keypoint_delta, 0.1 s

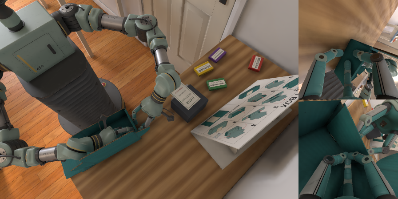R -130 782 217, 76 51 40, 63 -44 -65, 0, tips 0 -6 147, 4 3 144, -6 2 147. L -95 767 240, -52 71 -48, 15 -47 -87, 28, tips 0 22 146, 20 -12 147, -17 -12 145. Base. Camera 804, -7 90 43, 100 7 0

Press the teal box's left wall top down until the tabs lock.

R510507510475517527524484477t500527481i471483473m534482468 L487502492498489484493508520t500509504i500500500m475505505 B500500500
